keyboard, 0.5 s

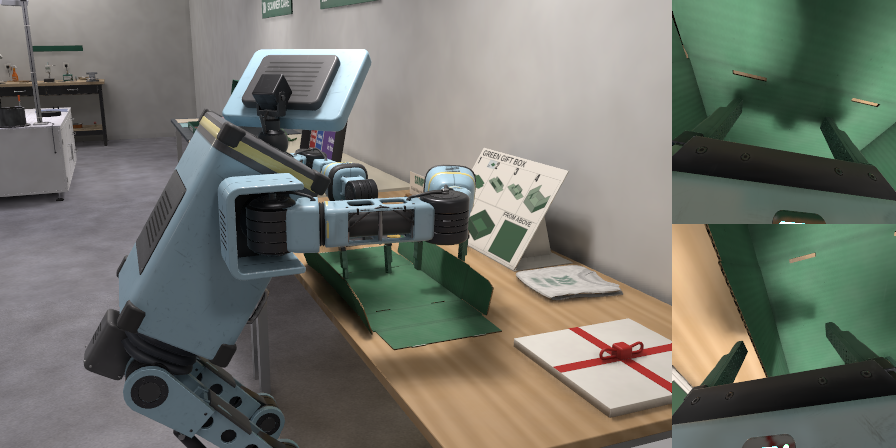R 254 537 1530, -4 100 -1, -94 -4 -33, 110. L 76 588 1611, 7 98 -20, 95 0 32, 110. Base. Camera 1404, 0 27 96, 100 1 0

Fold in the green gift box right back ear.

R> d28 f13 s70
